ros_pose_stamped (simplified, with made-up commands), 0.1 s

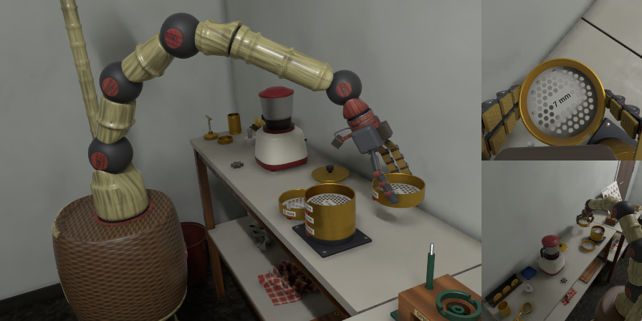R 745 -372 102, 38 -28 -88, -61 -80 -1, 119. Base. Camera 262 -1224 574, 12 92 -36, 98 -17 -10
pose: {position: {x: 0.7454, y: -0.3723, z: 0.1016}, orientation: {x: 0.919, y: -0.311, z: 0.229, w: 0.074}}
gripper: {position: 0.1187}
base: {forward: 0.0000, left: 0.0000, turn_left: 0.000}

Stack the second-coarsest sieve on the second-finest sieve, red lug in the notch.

pose: {position: {x: 0.7166, y: -0.3761, z: 0.1566}, orientation: {x: 0.933, y: -0.276, z: 0.223, w: 0.061}}
gripper: {position: 0.1046}
base: {forward: 0.0000, left: 0.0002, turn_left: 0.000}
